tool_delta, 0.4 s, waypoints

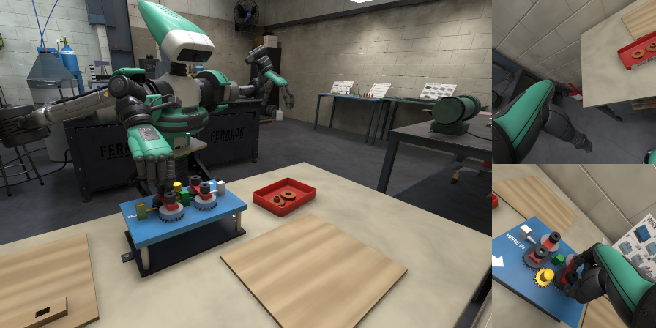R -181 247 482, -2 100 0, 67 1 -74, 18, tips 15 24 124, 15 70 125, 6 43 73, -10 40 64, -21 38 57. L 130 130 1027, 1 100 0, -84 1 54, 96, tips 15 12 123, 21 -106 124, 4 -106 125, -13 -107 122, -28 -104 102. Base. Camera 383, 1 36 93, 100 -3 0

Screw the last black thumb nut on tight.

R500500500498501400499t500500500i500500500m500500501r500500502l500500502 L500500500 B500500500
